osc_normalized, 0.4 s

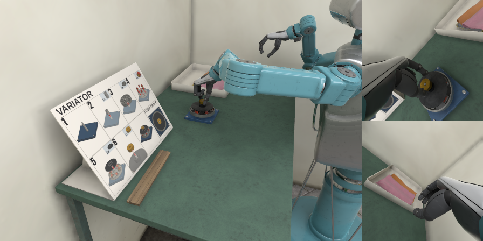R 533 -170 204, 34 5 -94, 93 15 35, 24, tips 15 27 124, 21 66 125, 4 66 125. L 589 270 77, 0 1 -100, -97 -23 -1, 6, tips 0 -31 124, 31 -59 126, 7 -45 69. Base. Camera -22 1084 565, 58 -64 -50, -74 -67 0

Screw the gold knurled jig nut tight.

[0.000, 0.000, 0.000, 0.000, 0.000, 0.000, 0.49, 0.000, 0.000, 0.000, 0.000, 0.000, 0.000, 0.000, 0.000, 0.000, 0.000, 0.000, 0.000, 0.000, 0.000, 0.000, 0.60, 0.061, 0.067, 0.001, -0.057, -0.064, 0.000, 0.000, 0.000, 0.000, 0.000, 0.000, 0.000]
